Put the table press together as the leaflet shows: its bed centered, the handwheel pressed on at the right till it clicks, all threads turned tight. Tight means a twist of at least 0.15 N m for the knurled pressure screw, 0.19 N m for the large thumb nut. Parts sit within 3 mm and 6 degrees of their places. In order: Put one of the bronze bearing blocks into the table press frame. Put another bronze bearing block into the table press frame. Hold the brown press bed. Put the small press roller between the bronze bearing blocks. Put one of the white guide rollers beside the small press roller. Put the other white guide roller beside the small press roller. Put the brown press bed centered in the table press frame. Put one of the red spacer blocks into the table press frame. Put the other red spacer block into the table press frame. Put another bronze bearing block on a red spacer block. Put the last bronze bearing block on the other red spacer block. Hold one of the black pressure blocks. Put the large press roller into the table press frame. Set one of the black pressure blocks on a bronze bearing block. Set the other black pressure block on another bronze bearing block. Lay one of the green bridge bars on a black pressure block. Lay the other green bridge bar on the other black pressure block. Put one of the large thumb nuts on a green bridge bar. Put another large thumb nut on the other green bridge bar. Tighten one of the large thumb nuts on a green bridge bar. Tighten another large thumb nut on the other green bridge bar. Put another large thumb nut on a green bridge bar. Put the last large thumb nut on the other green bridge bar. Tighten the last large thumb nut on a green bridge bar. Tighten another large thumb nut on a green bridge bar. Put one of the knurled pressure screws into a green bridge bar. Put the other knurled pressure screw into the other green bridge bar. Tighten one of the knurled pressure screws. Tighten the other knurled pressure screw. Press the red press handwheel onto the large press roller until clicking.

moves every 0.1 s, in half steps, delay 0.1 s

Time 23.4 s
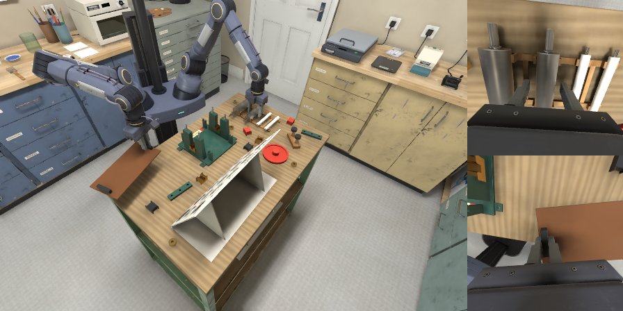C548 R417668414500600500461500408012e344599442 L535689503500600500578500437058e490576539

hold
hold
hold
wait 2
L498476501
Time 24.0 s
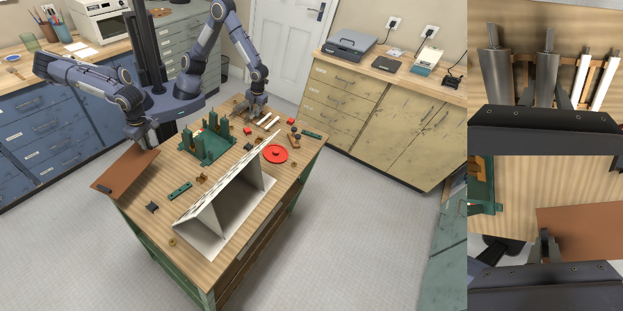C548 R417668414500600500461500408012e344599442 L535689503500600500578500437036e490576539

L498450501
L499418498
L495396498
L489390490
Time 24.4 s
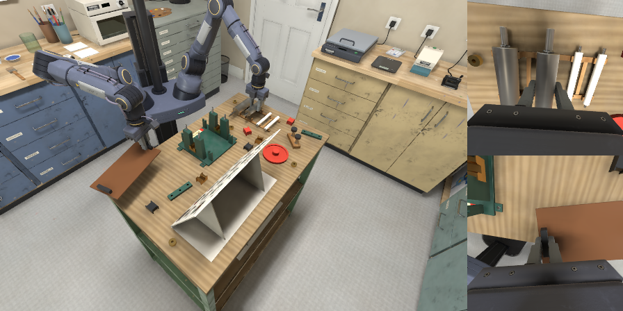C548 R417668414500600500461500408012e344599442 L534675503500600500578500437036e485572546

L480394481500500500500
L466402465
L452414454
L440434444
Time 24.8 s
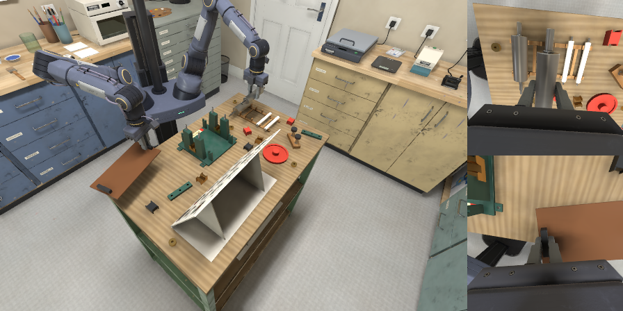C548 R417668414500600500461500408012e344599442 L528655496500600500578500437036e480569552

L433450434
L429466430
L427478431
L424482430
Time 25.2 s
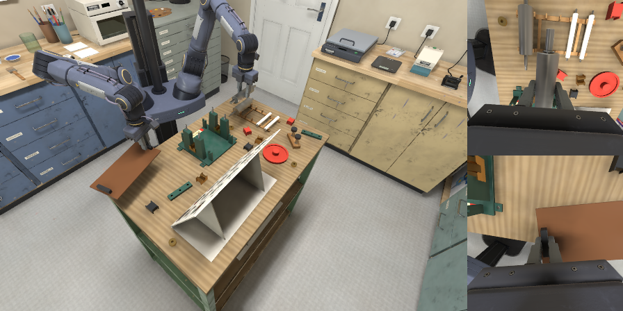C548 R417668414500600500461500408012e344599442 L513649482500600501578500437036e477569549

L423482428
L424484430
L424484430
L424486430
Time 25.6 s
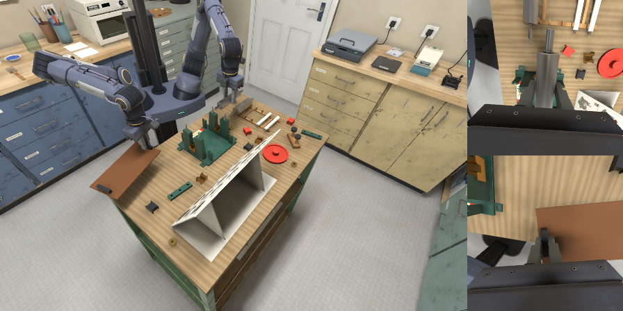C548 R417668414500600500461500408012e344599442 L496647466500600500578500437036e474569539

L427492431
L427504431e484514439
L431518435
L449536453
